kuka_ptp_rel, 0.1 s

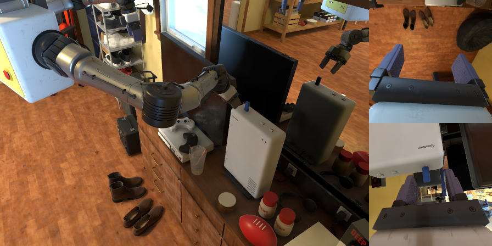R joints 26 84 -38 100 60 -52 42, 500 -589 1070, 54 -18 -82, 32 95 0, 54. L joints 93 10 -80 98 92 -91 -119, 462 -74 1227, 5 -15 -99, -46 -88 11, 94. Torso joints 699. Base. Camera -338 -1047 1697, 60 51 -62, 65 -76 0

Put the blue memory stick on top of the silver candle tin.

R: PTP_REL {A1 0.35, A2 -1.29, A3 0.00, A4 -2.01, A5 0.08, A6 0.18, A7 -1.53}
R: GRIP(34.0)
